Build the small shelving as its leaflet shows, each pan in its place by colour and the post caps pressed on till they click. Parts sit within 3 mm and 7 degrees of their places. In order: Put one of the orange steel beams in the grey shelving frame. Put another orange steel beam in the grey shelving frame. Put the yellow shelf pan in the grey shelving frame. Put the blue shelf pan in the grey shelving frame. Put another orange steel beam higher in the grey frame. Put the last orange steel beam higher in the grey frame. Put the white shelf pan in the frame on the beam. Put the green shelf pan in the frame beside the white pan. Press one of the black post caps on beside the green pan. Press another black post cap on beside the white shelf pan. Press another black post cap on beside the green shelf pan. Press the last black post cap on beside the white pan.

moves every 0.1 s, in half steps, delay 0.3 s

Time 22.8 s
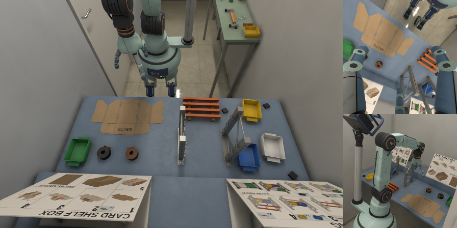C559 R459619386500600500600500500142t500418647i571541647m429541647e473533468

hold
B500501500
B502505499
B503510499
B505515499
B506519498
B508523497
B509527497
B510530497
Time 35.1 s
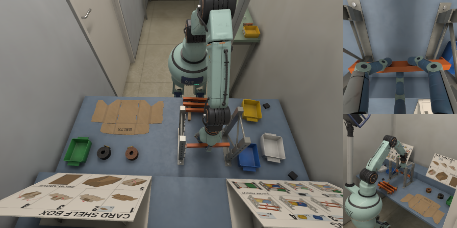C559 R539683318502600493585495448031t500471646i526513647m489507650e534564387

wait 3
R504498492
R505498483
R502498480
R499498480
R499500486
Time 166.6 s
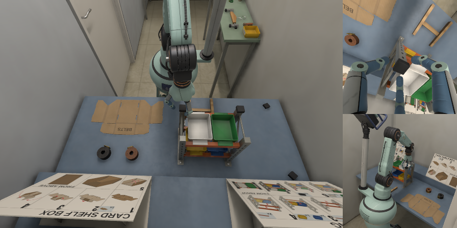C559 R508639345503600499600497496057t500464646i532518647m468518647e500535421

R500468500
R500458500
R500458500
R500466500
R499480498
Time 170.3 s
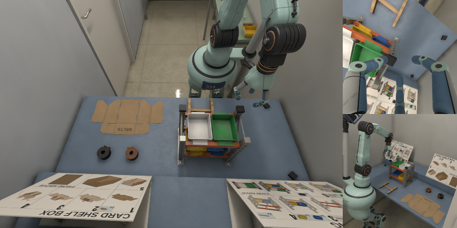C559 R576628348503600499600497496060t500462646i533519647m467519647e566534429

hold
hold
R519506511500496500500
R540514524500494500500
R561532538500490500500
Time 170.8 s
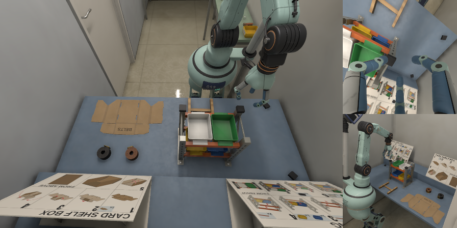C559 R576628348503600499600497496060t500462646i533519647m467519647e566534429

R576550546500486500500
R586568552501484502500
R584578550501486502500
R581584550500486500500
R583588551500486497500
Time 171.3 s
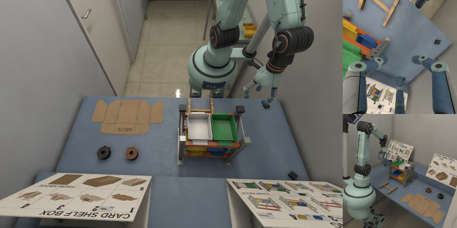C559 R593639359502600499600498506060t500461646i533519647m467519647e567534429

R581588550502486499500
R580586548500486500500
R580588548500486500500
R581588550502486499500
R581590550500486497500
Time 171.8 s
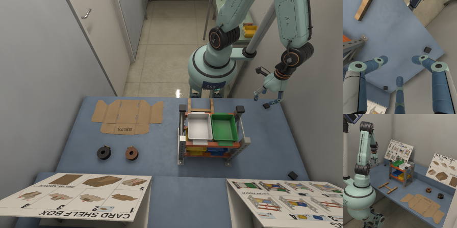C559 R615663372500600500598500520060t500461646i533519647m467519647e576537417

R579588550500486497500
R575584548502488499500
R567578541500488500500
R545566528
R521548514500496497500
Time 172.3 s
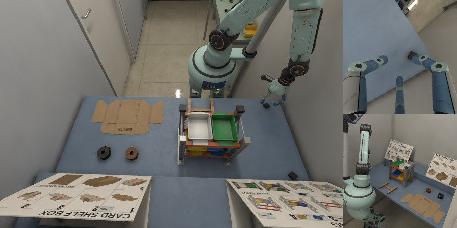C559 R636686385499600500595501532060t500461646i533519647m467519647e599548405

R505524503
R500508500
hold
hold
hold
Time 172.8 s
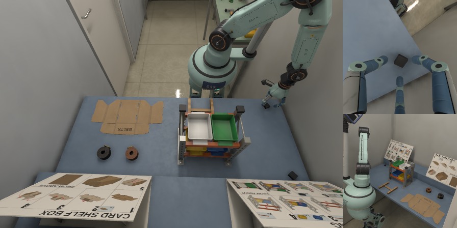C559 R643697389500600500593500536060t500461646i533519647m467519647e610555401

R504510499t500505500i495497500m505497500
R506520498500502500500
R504528499m505497500
R500530500t500504500i495497500m505497500
R500526500t500504500i495497500m505497500
R500518500t500504500i495497500m505497500
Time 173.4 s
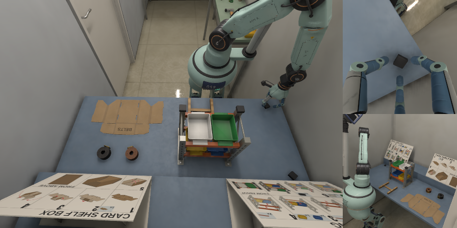C559 R643700389500600500594500535052t500466646i529517647m471517647e612558400

R500510500t500504500i495497500m505497500
Rt500504500i495497500m505497500
Rt500504500i495497500m505497500
R500502500t500504501i499500500m501500500
Rt500504500
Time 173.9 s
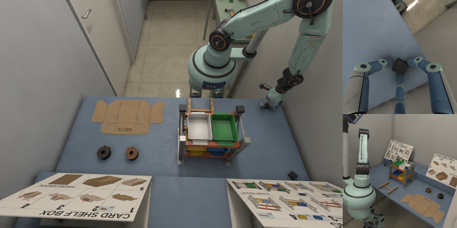C559 R643705389500600500594500535038t500472646i523513647m478513647e615561398

Rt500505500
Rt500506500
Rt500505500
Rt500503498i494496497m507496497
Rt500509495i485491493m515491493
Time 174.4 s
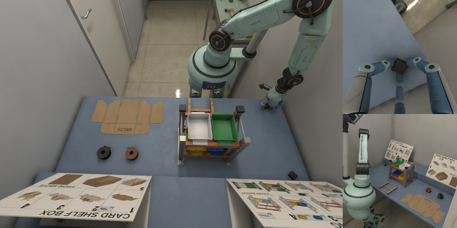C559 R643705389500600500594500535032t500478647i522512647m478512647e615561398

Rt500515492i478487488m522487488
Rt500516492i477488488m522488488
R500498500t500515493
R500492500
R500484500
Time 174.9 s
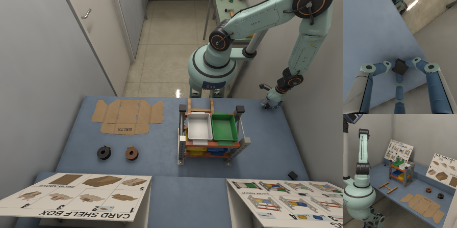C559 R643705389500600500594500535027t500481646i520511646m480511646e615561398

R500472500m522489488
R500460500
R500458500
R500460500
R500472500
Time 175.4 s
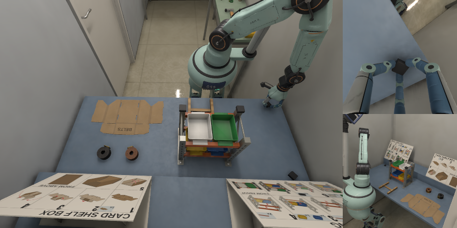C559 R643699389500600500594500535027t500481645i520511646m480511646e611557400

R500486500
R500494500
hold
hold
Ri478490489m523490488
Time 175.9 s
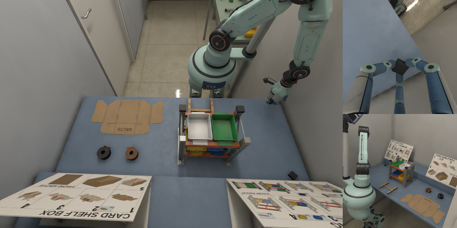C559 R643693389500600500594500535027t500481645i520511646m480511646e607553403

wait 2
R490486488
R476470473500504500500
R459452456500506500500
R447440440500508500500
R438432429500510500500
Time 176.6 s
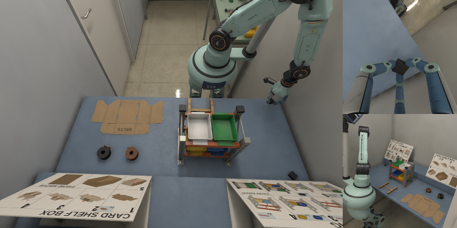C559 R642690387500600500594500535027t500481645i520511646m480511646e604551404

R432430426498510501500
R430430423498512501500
R430432423500512503500
R430432423500510503500
R430430420498510501500i477490488m523490488
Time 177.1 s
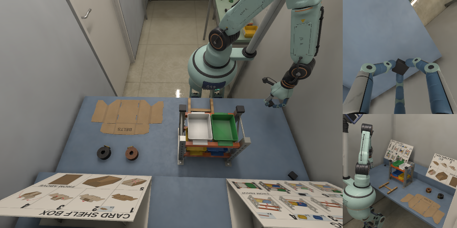C559 R626673370501600500596499527027t500481645i520511646m480511646e585542408

R432430422500512500500
R430432423501512502500
R430434423500510503500
R429436421498510501500
R427440420498512501500
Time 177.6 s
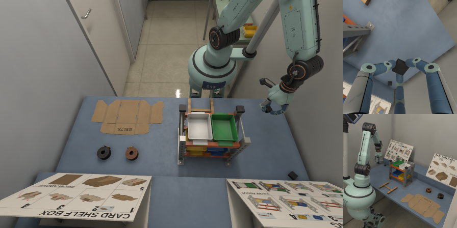C559 R607654349501600501599498516027t500482645i520512646m480511646e575540410

R426444418500512503500
R424450415498512501500
R424460415498512501500
R425470419498512501500
R431480424498510501500
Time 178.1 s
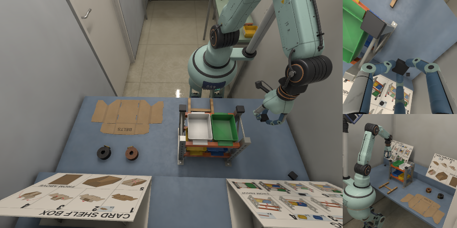C559 R587637327501600500600499506027t500482645i520512646m480511646e571542404

R452498447498508501500
R472514469t500513494i477491488m524491488
R486518489
R493516498
R496510501
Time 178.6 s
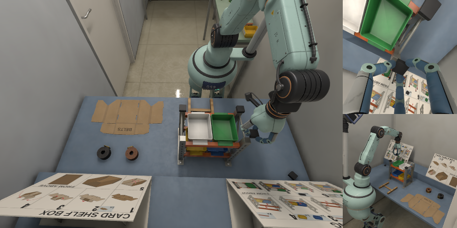C559 R570632308501600500600499496027t500482645i520512646m480511646e567549392

hold
hold
hold
hold
R502502499502502499500
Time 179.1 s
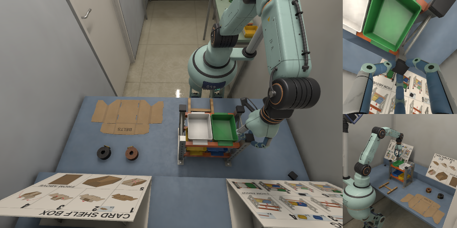C559 R568635308501600499600499496027t500482645i520512646m480511646e567550391

R502506499
R502510499
R500512500
R500512500
R500512500i476491488
R500512500
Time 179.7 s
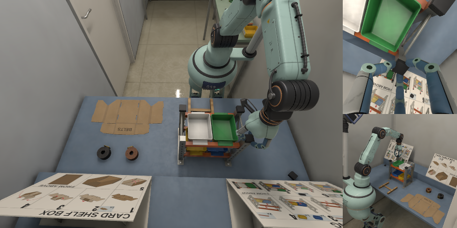C559 R569637307501600500600499496027t500482645i520512646m480511646e567550390

R500510500
R500508500
R500506500
hold
hold
